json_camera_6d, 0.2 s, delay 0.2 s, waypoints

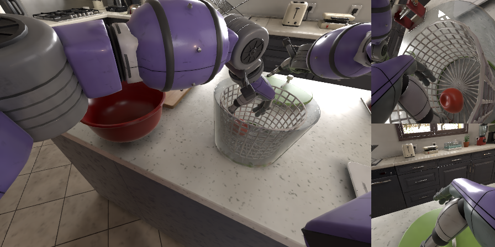R 414 -235 694, -21 11 97, 87 -43 24, 96, tips 15 -12 123, 21 106 124, 4 106 125, -13 107 122. L 166 -32 445, -14 52 84, -97 9 -22, 69, tips 15 -5 124, 24 -89 125, 6 -89 125, -10 -40 66. Camera 388, 0 -73 -68
{"right": {"position": [0.414, -0.235, 0.694], "rotation": [-0.444, -0.896, 0.000, 0.870, -0.431, 0.239], "gripper": 0.096, "thumb": [0.015, -0.012, 0.123], "index": [0.021, 0.106, 0.124], "middle": [0.004, 0.106, 0.125], "ring": [-0.013, 0.107, 0.122]}, "left": {"position": [0.166, -0.032, 0.445], "rotation": [0.192, 0.848, -0.494, -0.971, 0.091, -0.221], "gripper": 0.069, "thumb": [0.015, -0.005, 0.124], "index": [0.024, -0.089, 0.125], "middle": [0.006, -0.089, 0.125], "ring": [-0.010, -0.040, 0.066]}}

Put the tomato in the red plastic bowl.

{"right": {"position": [0.413, -0.236, 0.693], "rotation": [-0.444, -0.896, -0.002, 0.870, -0.431, 0.239], "gripper": 0.096, "thumb": [0.015, -0.012, 0.123], "index": [0.021, 0.106, 0.124], "middle": [0.004, 0.106, 0.125], "ring": [-0.013, 0.107, 0.122]}, "left": {"position": [0.166, 0.006, 0.480], "rotation": [0.194, 0.848, -0.493, -0.971, 0.093, -0.222], "gripper": 0.069, "thumb": [0.015, -0.005, 0.124], "index": [0.024, -0.089, 0.125], "middle": [0.006, -0.089, 0.125], "ring": [-0.010, -0.040, 0.067]}}
